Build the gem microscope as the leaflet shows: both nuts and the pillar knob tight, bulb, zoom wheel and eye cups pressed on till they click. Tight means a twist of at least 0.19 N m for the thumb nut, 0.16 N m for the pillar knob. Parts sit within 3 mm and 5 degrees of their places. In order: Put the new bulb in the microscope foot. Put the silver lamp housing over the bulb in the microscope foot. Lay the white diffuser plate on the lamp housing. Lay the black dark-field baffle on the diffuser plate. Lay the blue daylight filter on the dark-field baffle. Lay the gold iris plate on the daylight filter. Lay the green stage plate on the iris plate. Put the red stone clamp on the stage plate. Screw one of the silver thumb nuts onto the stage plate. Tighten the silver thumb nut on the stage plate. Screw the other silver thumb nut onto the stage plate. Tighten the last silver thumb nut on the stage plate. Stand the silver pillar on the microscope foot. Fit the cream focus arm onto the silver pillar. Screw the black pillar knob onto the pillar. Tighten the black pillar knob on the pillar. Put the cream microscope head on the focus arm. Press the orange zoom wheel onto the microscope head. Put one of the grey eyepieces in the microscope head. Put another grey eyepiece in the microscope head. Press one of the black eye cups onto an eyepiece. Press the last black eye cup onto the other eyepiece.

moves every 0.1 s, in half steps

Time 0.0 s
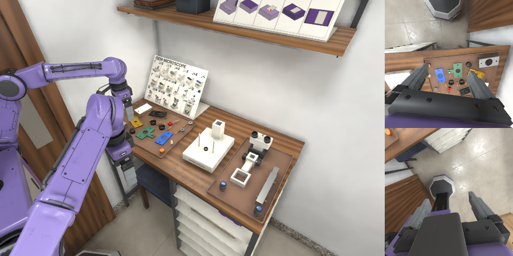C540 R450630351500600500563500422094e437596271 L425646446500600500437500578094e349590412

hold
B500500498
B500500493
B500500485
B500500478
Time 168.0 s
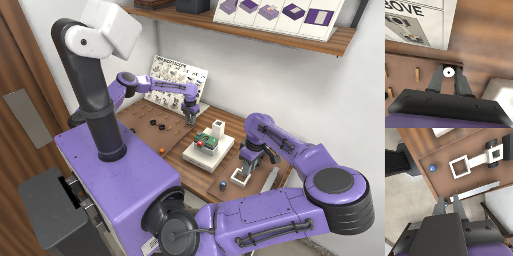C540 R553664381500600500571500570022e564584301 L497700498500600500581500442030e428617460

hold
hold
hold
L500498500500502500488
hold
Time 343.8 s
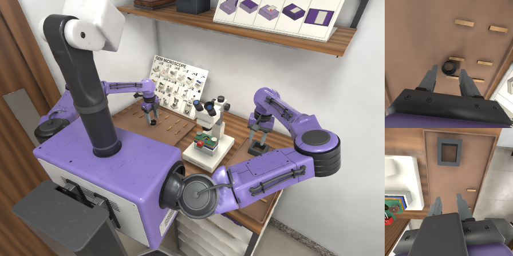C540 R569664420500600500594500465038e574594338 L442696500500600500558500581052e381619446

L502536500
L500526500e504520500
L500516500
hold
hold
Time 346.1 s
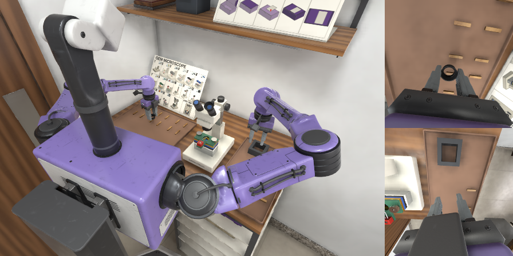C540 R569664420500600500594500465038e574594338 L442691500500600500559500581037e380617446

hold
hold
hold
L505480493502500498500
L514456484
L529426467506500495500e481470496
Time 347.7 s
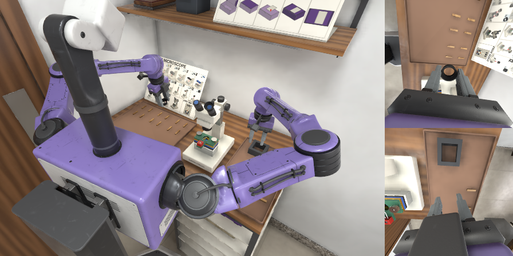C540 R569664420500600500594500465038e574594338 L467647472513598518556478580037e378597443

L571410414515500488500e535448490
L575414411515500488500e541446488
L577418409515500488500e549444485
L578422407515498488500e554442482
L580426405517498486500e560442477
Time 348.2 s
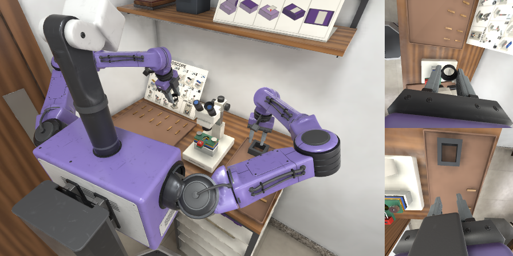C540 R569664420500600500594500465038e574594338 L482630454520594528553465578037e386586440

L582432403517498486500e565440473
L584438400517500486500e571442466
L580448403517500486500e573446464
L577456409515500488500e570452462
L565472429513500491500
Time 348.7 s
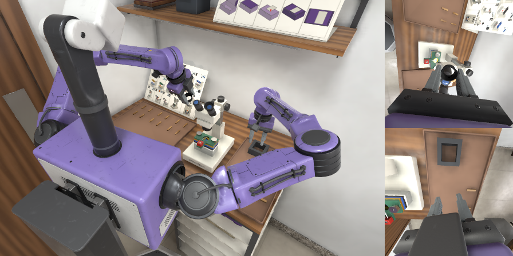C540 R569664420500600500594500465038e574594338 L498618436528588539549452573037e400574434

L549488450509500493500
L531502474
L517508492504500496500
hold
L502506502
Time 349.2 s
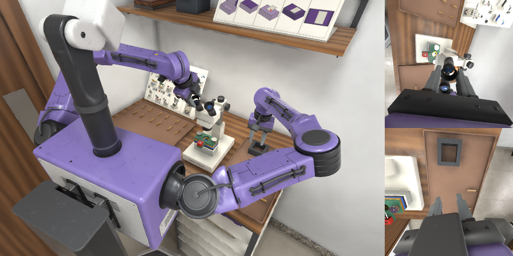C540 R569664420500600500594500465038e574594338 L504619431530585542547448571037e406571431

hold
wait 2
L500500500
hold
hold
L500500500500498502500
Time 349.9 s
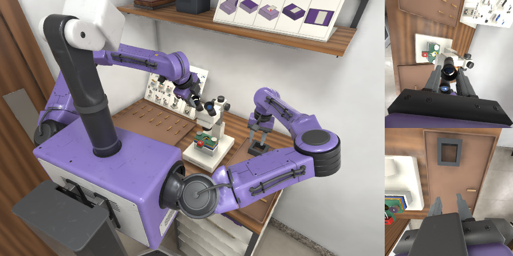C540 R569664420500600500594500465038e574594338 L504619431530585542547448571037e407571431

L500502500500498504500
L502504502
L502508504
L503510506
L503512506
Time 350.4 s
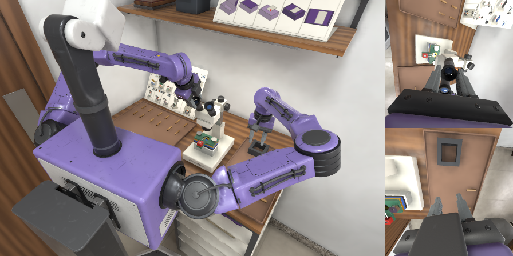C540 R570664420500600500594500465038e574594338 L504620432528586543547449572037e408571431

L503514506
L505514506
hold
hold
hold
hold
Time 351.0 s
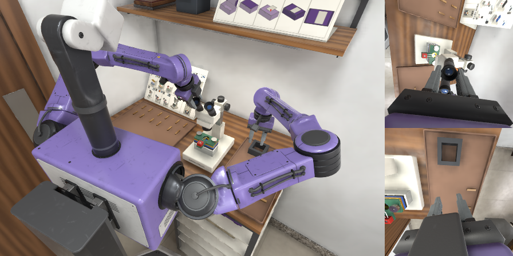C540 R569664420500600500594500465038e574594338 L505621432529586543547448571037e408572431

L502504504
L500500500
L498496498
L498494498e500500500
Le500502502
L498494498
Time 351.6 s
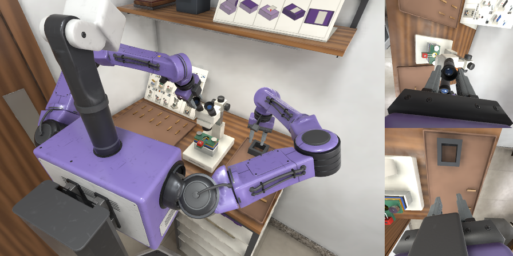C540 R570665420500600500594500465038e574594338 L505620432528586543547449572037e408572431

L498496498
hold
hold
L500502502
L502506502
hold
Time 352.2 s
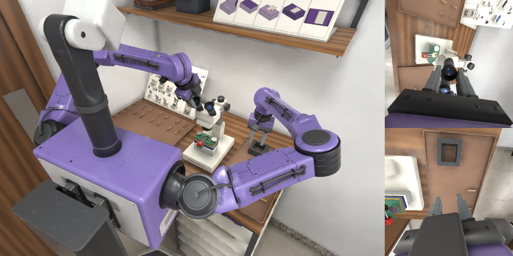C540 R569664420500600500594500465038e574594338 L504620432528586543547449572037e408572431

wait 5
L500502502
hold
hold
L500502502500498500514
L500502502500498500509
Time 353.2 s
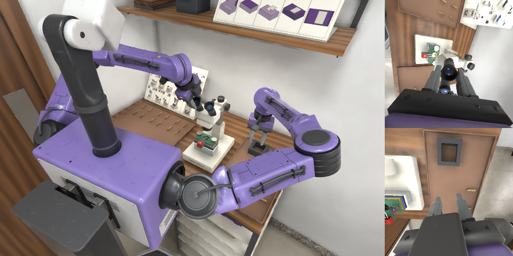C540 R569664420500600500594500465038e574594338 L505621432528586543547449572051e408572431

hold
hold
hold
L498492496
L491486493
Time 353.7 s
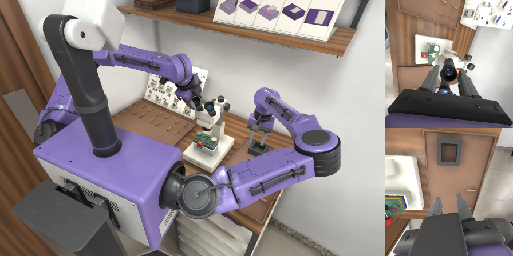C540 R569664420500600500594500465038e574594338 L505621432528586543547449572046e408572431

L477472490496500502500
L459468490492498505500
L430484508485496510500e445502510
L407510528477494515500e426520524
L391532548472492517500e413534532
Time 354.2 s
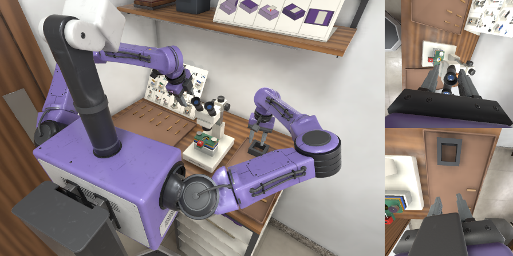C540 R570664420500600500594500465038e574594338 L496617432524589538547455576046e401571431

L383544557468490518500e409540530
L382548559468490520500e408542526
L379548557466490520500e412544520
L379548555466490520500e415546515
L381548555468490520500e420544509
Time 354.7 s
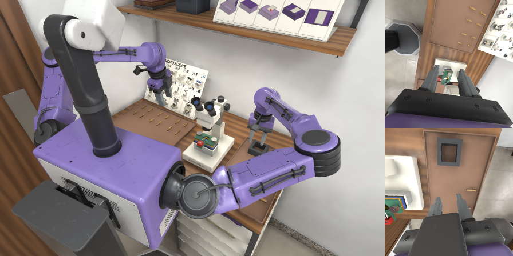C540 R569664420500600500594500465038e574594338 L470627444510598516546481587046e383579436

L387546553470490519500e430540504
L399546549472492517500e438536501
L422540537477494515500e456530501
L448534526485496510500
L471528513
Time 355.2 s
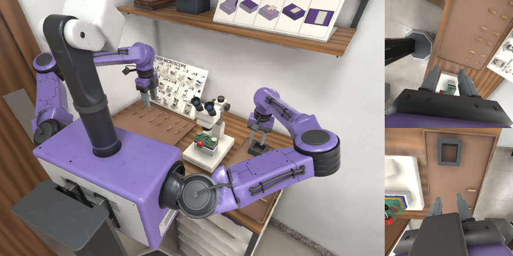C540 R569664420500600500594500465038e574594338 L453635452501600501543499590046e371586437

L487520505
hold
L496506500
hold
hold
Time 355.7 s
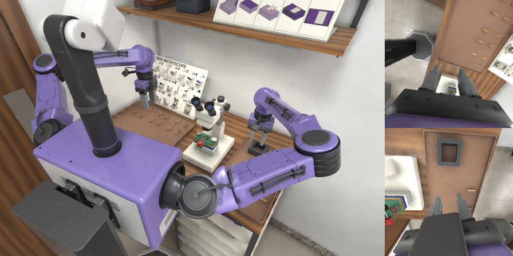C540 R569664420500600500594500465038e574594338 L452637453500600500542500591046e370588437

hold
hold
hold
hold
hold
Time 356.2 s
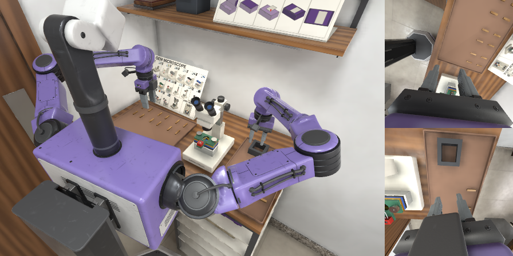C540 R569664420500600500594500465038e574594338 L452637453500600500542500591046e370588437

hold
hold
hold
hold
hold
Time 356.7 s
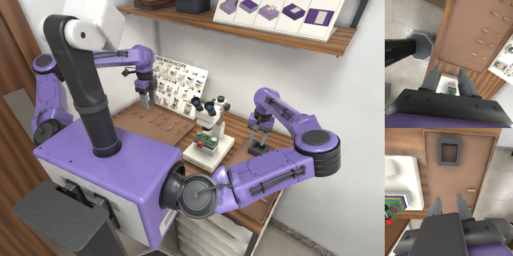C540 R569664420500600500594500465038e574594338 L452637453500600500542500591046e370588437

done
